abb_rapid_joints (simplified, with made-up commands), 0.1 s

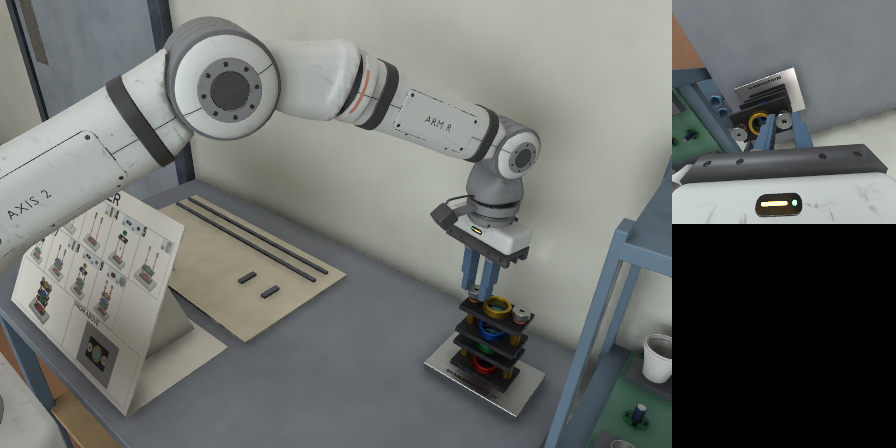R joints 27 58 57 0 66 168, 693 -316 162, -1 1 -100, 25 97 0, 22. Torso joints 558. Base. Camera 93 -557 629, 65 57 -51, 66 -75 0
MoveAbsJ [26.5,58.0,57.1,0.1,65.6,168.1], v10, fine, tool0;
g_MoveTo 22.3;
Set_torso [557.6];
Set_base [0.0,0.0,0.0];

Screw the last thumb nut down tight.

MoveAbsJ [26.4,57.9,57.1,-0.1,65.4,168.9], v10, fine, tool0;
g_MoveTo 0.3;
